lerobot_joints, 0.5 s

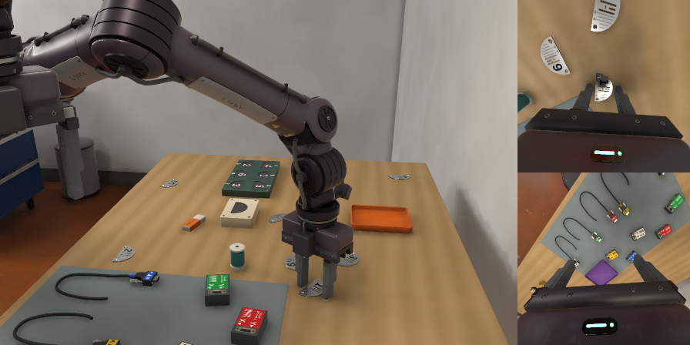R joints 159 -10 -133 88 -25 68 -156, 436 81 298, 0 0 -100, 0 100 0, 110. L joints 110 5 123 89 55 20 92, 439 510 10, 0 0 -100, 99 12 0, 42. Torso joints 668. Base. Camera 906 -12 487, -71 61 -36, 66 76 -2
{"right_j1.pos": 158.7, "right_j2.pos": -10.1, "right_j3.pos": -133.3, "right_j4.pos": 88.2, "right_j5.pos": -24.6, "right_j6.pos": 68.1, "right_j7.pos": -156.1, "right_grip.pos": 100, "left_j1.pos": 110.0, "left_j2.pos": 4.9, "left_j3.pos": 123.4, "left_j4.pos": 89.3, "left_j5.pos": 54.9, "left_j6.pos": 20.1, "left_j7.pos": 92.5, "left_grip.pos": 38, "t1.pos": 667.9, "forward.pos": 0.0, "left.pos": 0.0, "turn_left.pos": 0.0}

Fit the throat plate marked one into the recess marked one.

{"right_j1.pos": 158.8, "right_j2.pos": -9.9, "right_j3.pos": -133.2, "right_j4.pos": 88.3, "right_j5.pos": -24.6, "right_j6.pos": 68.0, "right_j7.pos": -156.1, "right_grip.pos": 100, "left_j1.pos": 111.1, "left_j2.pos": 4.2, "left_j3.pos": 122.4, "left_j4.pos": 90.2, "left_j5.pos": 55.8, "left_j6.pos": 20.8, "left_j7.pos": 91.4, "left_grip.pos": 23, "t1.pos": 667.9, "forward.pos": 0.1, "left.pos": 0.0, "turn_left.pos": 0.0}
